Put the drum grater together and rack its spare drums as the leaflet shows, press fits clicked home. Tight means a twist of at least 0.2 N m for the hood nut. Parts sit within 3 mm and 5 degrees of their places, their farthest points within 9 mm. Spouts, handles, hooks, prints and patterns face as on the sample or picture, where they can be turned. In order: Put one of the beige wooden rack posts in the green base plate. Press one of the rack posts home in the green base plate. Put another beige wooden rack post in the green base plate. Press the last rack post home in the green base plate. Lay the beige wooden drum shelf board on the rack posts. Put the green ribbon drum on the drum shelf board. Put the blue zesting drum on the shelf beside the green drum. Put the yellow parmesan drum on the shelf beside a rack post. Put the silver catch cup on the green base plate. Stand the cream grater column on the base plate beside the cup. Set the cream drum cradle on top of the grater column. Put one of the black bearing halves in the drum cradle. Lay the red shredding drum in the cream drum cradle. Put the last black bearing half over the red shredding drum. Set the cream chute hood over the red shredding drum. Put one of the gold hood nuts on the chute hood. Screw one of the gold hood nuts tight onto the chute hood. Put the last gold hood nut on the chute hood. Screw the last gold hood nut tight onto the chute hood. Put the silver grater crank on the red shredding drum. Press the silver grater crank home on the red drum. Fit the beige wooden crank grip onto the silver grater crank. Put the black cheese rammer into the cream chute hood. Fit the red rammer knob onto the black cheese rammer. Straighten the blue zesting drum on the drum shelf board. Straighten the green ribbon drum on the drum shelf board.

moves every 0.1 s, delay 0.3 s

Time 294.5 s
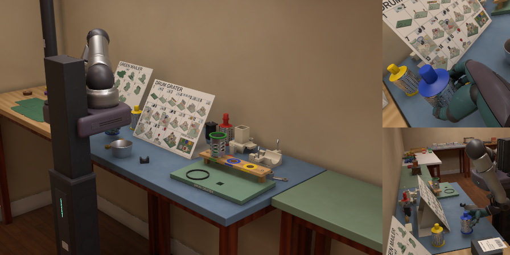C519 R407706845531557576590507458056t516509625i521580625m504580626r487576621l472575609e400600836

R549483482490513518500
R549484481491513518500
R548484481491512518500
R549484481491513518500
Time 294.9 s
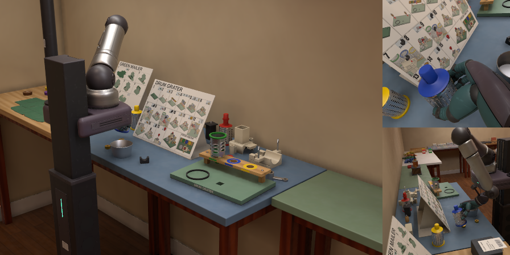C519 R423701839528571565581519444056t516509625i521580625m504580626r487576621l472575609e424584827

R549484482490513518500
R549484482490513518500
R548484482490512518500
R546485482491511518500
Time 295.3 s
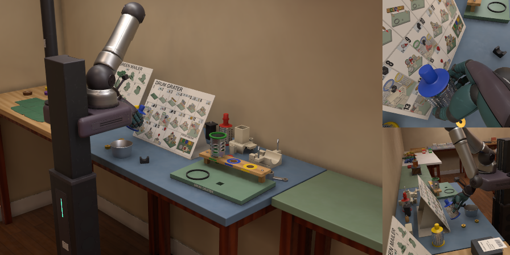C519 R438697833521582553566528430056t516509625i521580625m504580626r487576621l472575609e442570809

R542488481492511517500
R535493478492510516500
R529499473492510515500
R523506466491510515500
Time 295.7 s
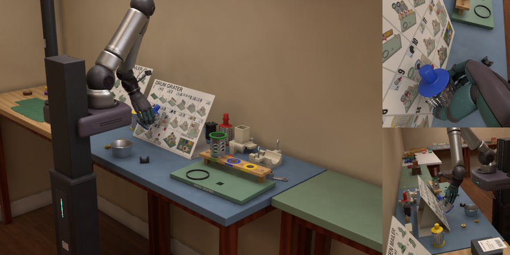C519 R453692826510591541550531419056t516509625i522580625m504580626r487576621l472575609e452562789

R521510460491511516500
R519513455491512517500
R520513453491513518500
R520514452490513518500
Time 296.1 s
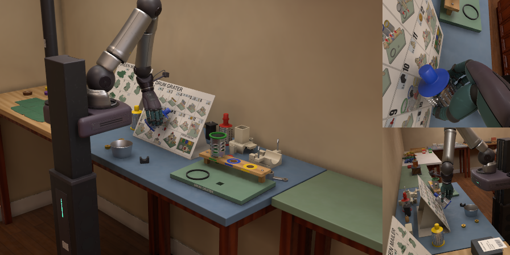C519 R461694816498595532534531411056t516509625i522580625m504580626r487576621l472575609e460562778

R520514453490512518500
R520514453490512518500
R520515453490512518500
R520515452490513518500t499531494i499483497r501497500
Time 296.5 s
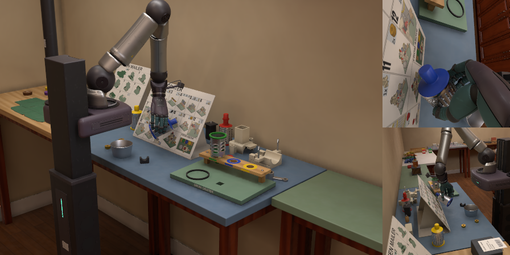C519 R467698801482596523515526405056t516509625i522580625m504580626r487576621l472575609e470567767

R519515452490513518500
R519515452490513518500
R519515454490512517500
R517517457491511516500
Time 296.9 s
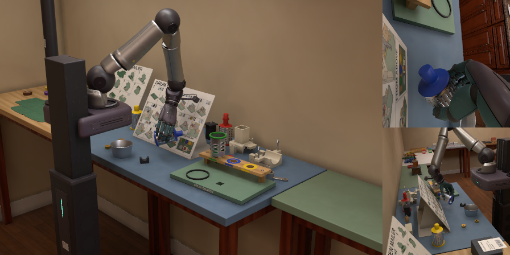C519 R474703785465592516497516401056t515509624i521580625m504580626r488576621l472575609e479576758

R514518465493509513500
R509519475495506509500
R505517485496504505500
R502513493
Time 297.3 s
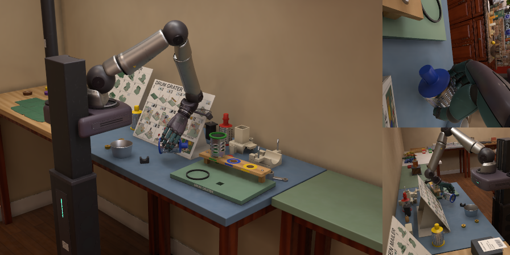C519 R479708771450586513482504402056t515509624i521580625m504580626r488576622l472575609e486587751

R501508497
R500504499t501531494r501496499
hold
hold
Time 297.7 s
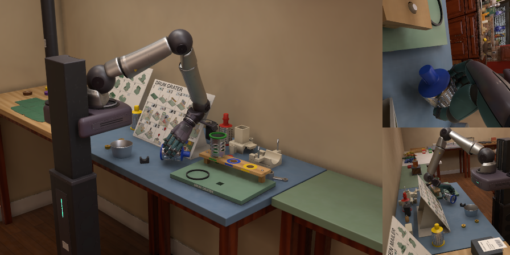C519 R480713767446584512478500402056t515509624i521580625m504580626r488576622l472575609e489593750

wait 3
R498499500
R497499501
Rt502531495r500497500
hold
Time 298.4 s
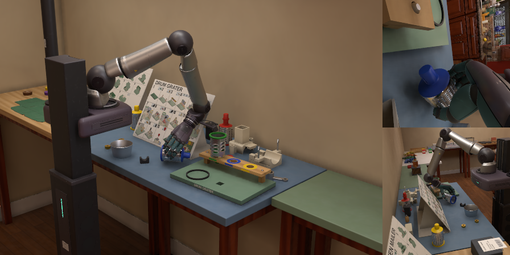C519 R480714767447584512478500402056t515509624i521580625m504580626r488576621l472575609e489593750

hold
hold
R499501499501500500500
R499502499501500501500
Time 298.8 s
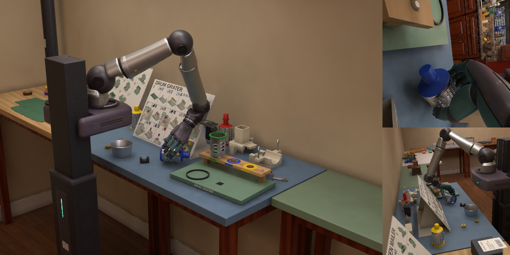C519 R480714767447584512478500402056t516509624i521580625m504580626r488576622l472575609e489593750

R499504498501500502500
R500505498
R499507497500499502500
R500507497500499502500
R499506498500499502500
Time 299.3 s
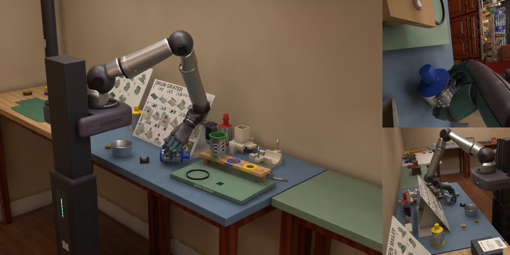C519 R480714767445583512478500402056t516509624i521580625m504580626r488576622l472575609e490594750

R499504499501500502500
R499499500500500500500
hold
hold
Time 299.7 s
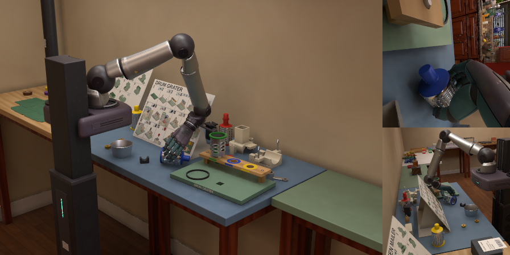C519 R480716767443581512479500402056t516509624i521580625m504580626r488576622l472575609e491597750

hold
hold
hold
Rt500524497i499488498m500491498
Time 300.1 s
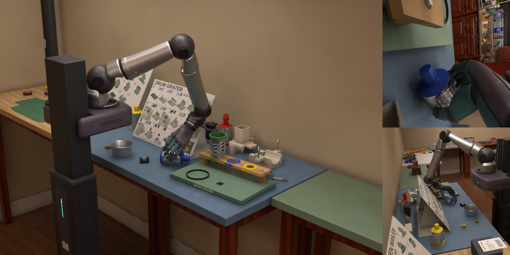C519 R480716767443582512479500402056t516509624i521580625m504580626r488576622l472575609e491596750

Rt500508500i500496500m500497500r500499500
Rt500499500i500501500m500501500r500501500l500501500
Rt500497500i500503500m500503500r500504500l500504500
Rt500496500i500505500m500505500r500506500l500506500
Rt500490500i500513500m500514500r500517500l500518498
Rt499494500i500510500m500511500
Rt499498500m500507499r500510500
Rm500501499
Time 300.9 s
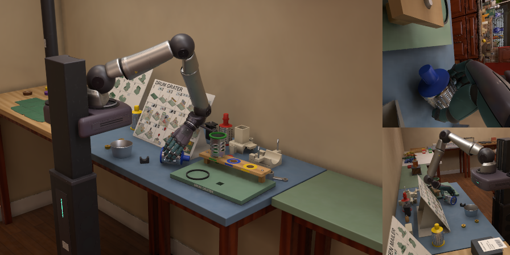C519 R480716767443582512479500402065t516504624i521584625m504584626r488580622l472580609e491596750

hold
Rt500501500
R498499500500500497500
R498499500499500493500
